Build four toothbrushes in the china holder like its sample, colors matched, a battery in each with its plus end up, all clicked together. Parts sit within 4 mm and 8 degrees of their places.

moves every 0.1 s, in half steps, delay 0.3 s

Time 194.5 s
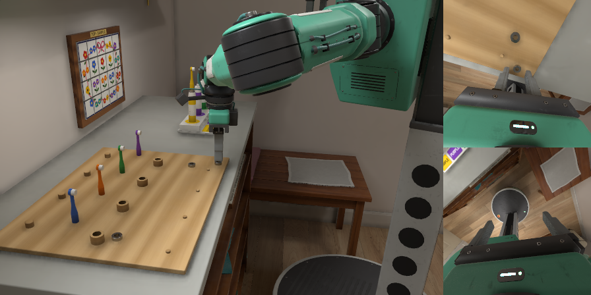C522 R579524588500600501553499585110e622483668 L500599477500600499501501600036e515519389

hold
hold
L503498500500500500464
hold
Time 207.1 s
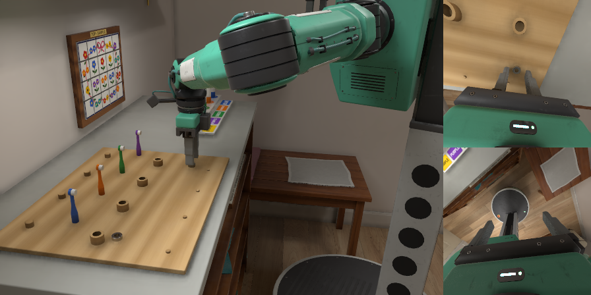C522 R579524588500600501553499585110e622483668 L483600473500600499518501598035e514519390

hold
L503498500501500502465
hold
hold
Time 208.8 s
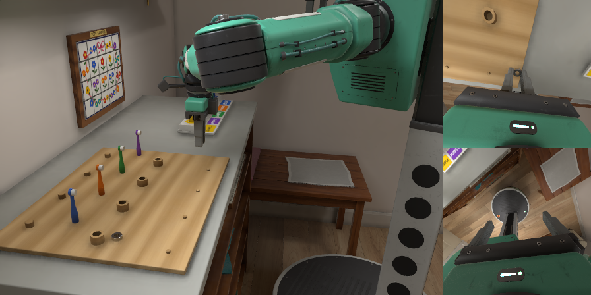C522 R579524588500600501553499585110e622483668 L490591492500600500518500598017e500521402

L542470616e426498627
L528468618e437492634
L511464618500500500500e449486631
L498462617
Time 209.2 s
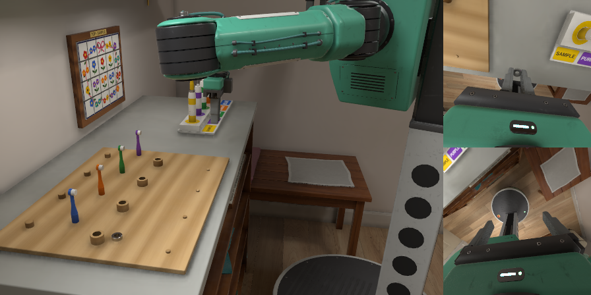C522 R579524588500600501553499585110e622483668 L499584517499600500518501598017e483521427

L487456615
L480454613
L475454612
L472454612
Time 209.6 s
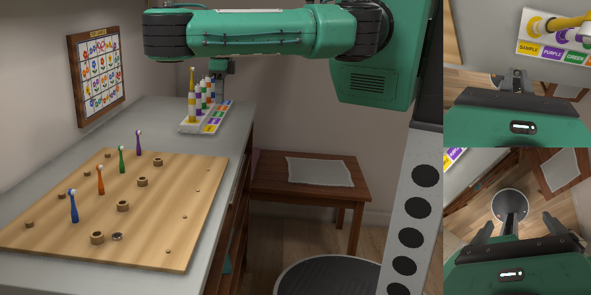C522 R579524588500600501553499585110e622483668 L499575544500600499518501598017e474518455

L467456608
L468460602e508478593
L471470590e512478585
L475478575
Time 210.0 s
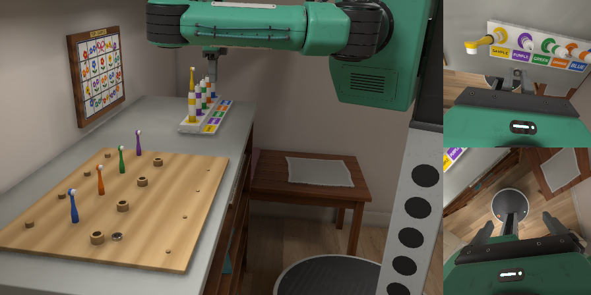C522 R579524588500600501553499585110e622483668 L492566569500600499518501598017e474513478

L478492555
L483504537
L493514517
L498518504
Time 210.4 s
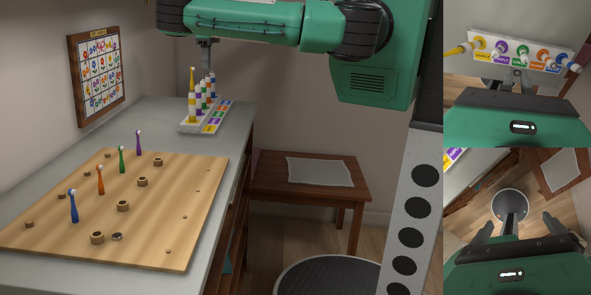C522 R579524588500600501553499585110e622483668 L487561586499600499518501598017e476510494

L500512497
hold
hold
hold
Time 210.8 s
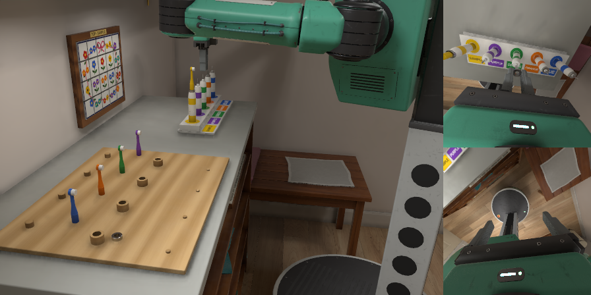C522 R579524588500600501553499585110e622483668 L486564589499600499518501598017e477512496

hold
L500498497
L499498496
L501498494
L501498494
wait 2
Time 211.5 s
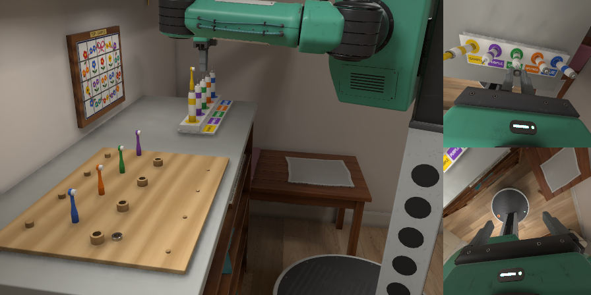C522 R579524588500600501553499585110e622483668 L485564588499600499518501598017e477512496

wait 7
L499500498
L499506498
L502510499
L503510498
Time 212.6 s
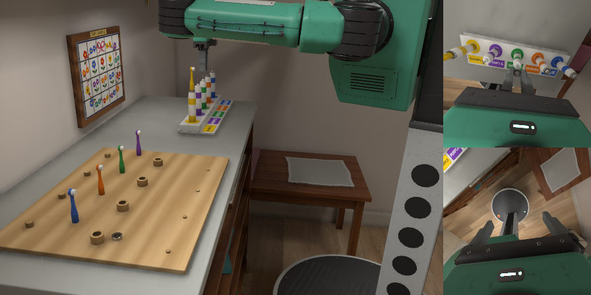C522 R579524588500600501553499585110e622483668 L485564588499600499518501598017e477512496

L503508498
L500510497
L500510497
L500510497
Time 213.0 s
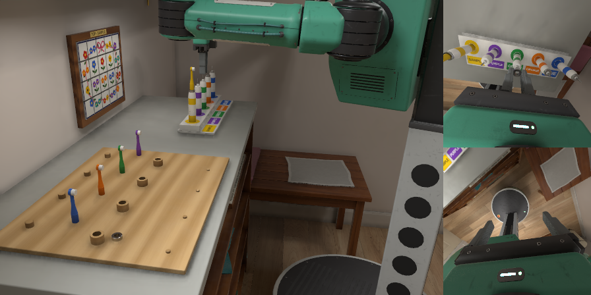C522 R579524588500600501553499585110e622483668 L485567588499600499518501598017e477513496

L502510499
L502510499
L500508497
L500508497
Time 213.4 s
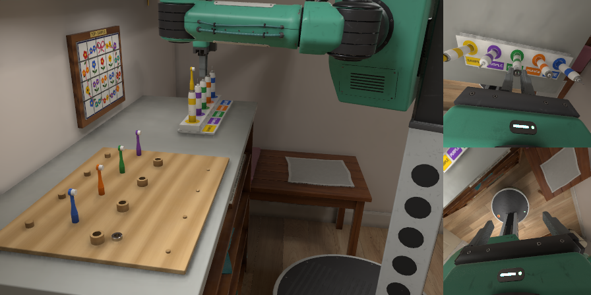C522 R579524588500600501553499585110e622483668 L485570588499600499518501598017e476515496

L500510497
L502510499
L502506499
hold
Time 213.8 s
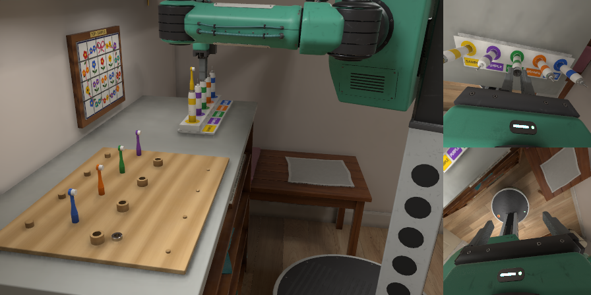C522 R579524588500600501553499585110e622483668 L485572588499600499518501598017e476516496

hold
hold
L502500496500500500519
hold
L500498497
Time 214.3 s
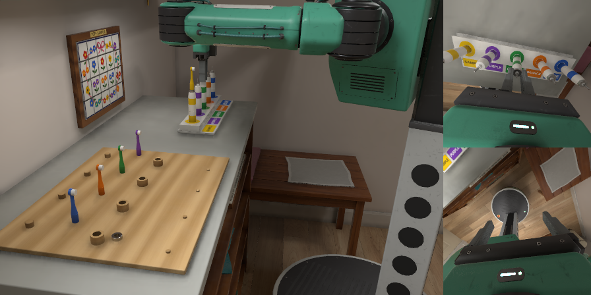C522 R579524588500600501553499585110e622483668 L485573588499600499518501598017e476517496

hold
hold
hold
L503486498
L505472496
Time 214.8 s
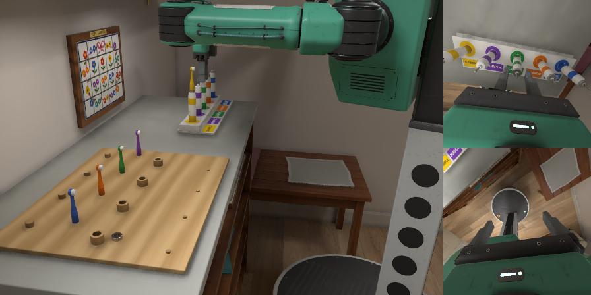C522 R579524588500600501553499585110e622483668 L485573588499600499518501598036e476517496

L511460492e500478500
L516454481e499472491
L518462460
L519476434
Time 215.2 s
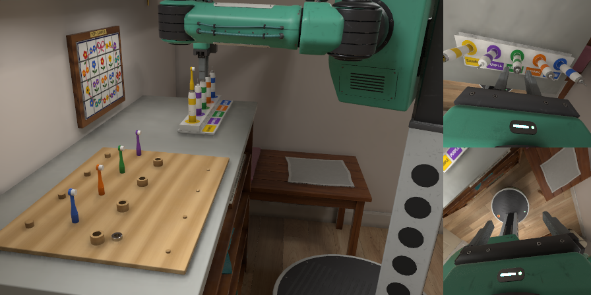C522 R579524588500600501553499585110e622482668 L486568588499600499518501598036e476514495

L512486407
L507500387
L503508377
L499510375e501506378
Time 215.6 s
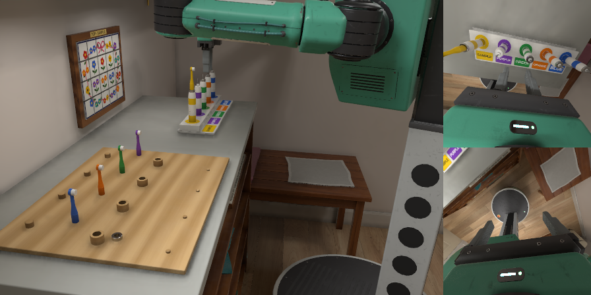C522 R579524588500600500553499585110e622483668 L490562575499600500518501598036e474511483

L494512376499498498500e510502377
L493514374
L491516375500496500500
L490516377500494500500
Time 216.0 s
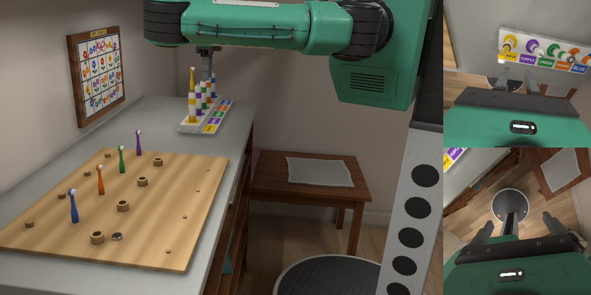C522 R579524588500600501553499585110e622483668 L489564548499600500517500599036e474512456

L487516376497494500500
L487516376497494500500
L487516379499494498500e567504385
L487516379500494500500e575502389
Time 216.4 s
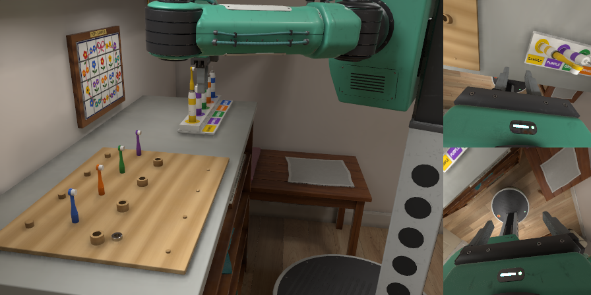C522 R579524588500600501553499585110e622483668 L487568521499600500514500599036e483516428

L485516380498494501500e582504399
L482518380498492501500
L481516381500492500500
L481516381499494498500
